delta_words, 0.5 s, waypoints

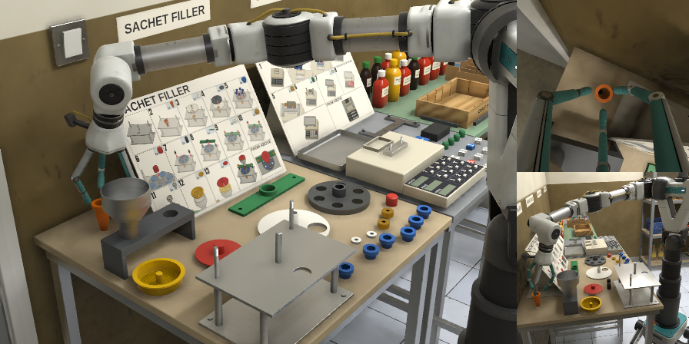R -347 684 1283, -22 95 23, 73 0 68, 50, tips 0 -32 200, 27 15 200, -27 16 200. Base. Camera 776, 0 44 90, 100 1 0

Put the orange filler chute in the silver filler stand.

R left 4 down 22 away 8 tipaway 0 close 12t500507500i495497500m505497500 B500499500
